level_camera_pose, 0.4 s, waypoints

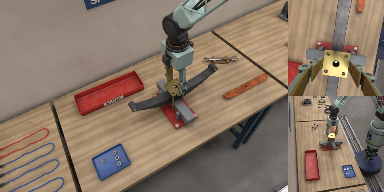R 82 766 647, 0 100 0, 47 0 -88, 85. Base. Camera 960, -7 79 61, 100 9 0
R520692412500600500547500412085 B500500500

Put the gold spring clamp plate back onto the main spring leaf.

R520693412500600500548500412076
